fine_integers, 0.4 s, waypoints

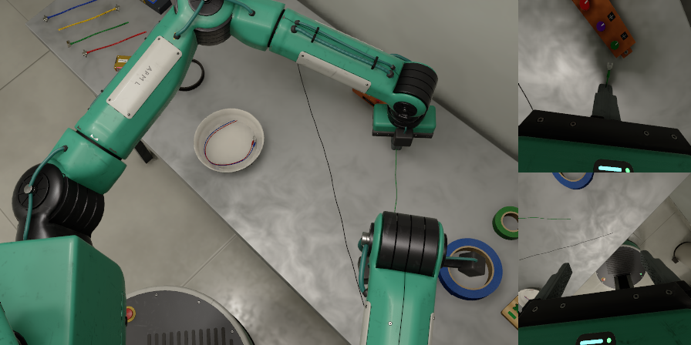R 573 79 226, 0 0 -100, 0 -100 0, 110. L 671 393 27, 0 -1 -100, 98 -18 0, 0. Camera 455 -77 1062, -6 39 -92, 99 -8 -10
57293,7868,22599,31394,6,-40,11000,67070,39289,2679,24041,20098,-32,0

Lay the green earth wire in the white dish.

57291,7863,22575,31406,4,-21,11000,65539,33225,17160,26483,16729,-22,0
